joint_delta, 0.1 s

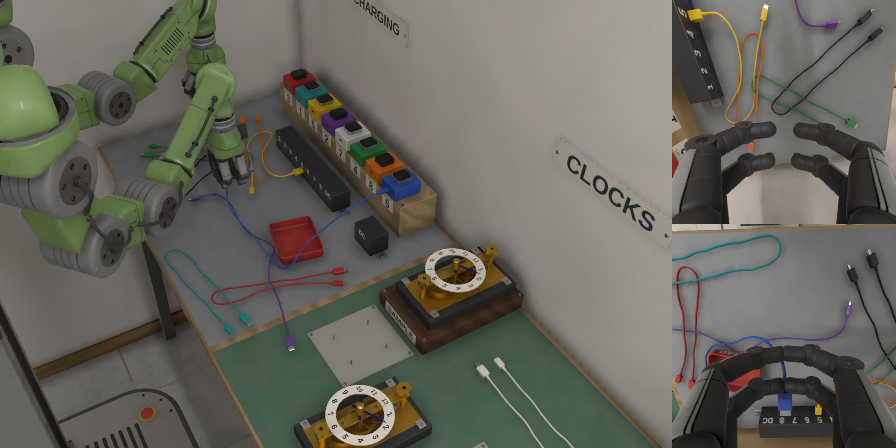R joints -40 13 44 56 120 148 70, 459 121 938, 0 0 -100, 1 100 0, 0, tips 18 -4 131, 18 5 131, -18 7 129, -18 -7 129. L joints 24 13 50 52 116 153 80, 537 405 970, 1 0 -100, -98 20 -1, 16, tips 18 16 131, 18 -16 131, -18 -16 130, -18 16 131. Torso joints 746. Base. Camera 47 -1094 1966, 36 64 -68, 87 -49 -1

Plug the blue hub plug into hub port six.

R500499501500499501500500t500523479i500465465m500468471r500531471 L500499502500499501499499t500500500i500500500m500500500r500500499 B508503500
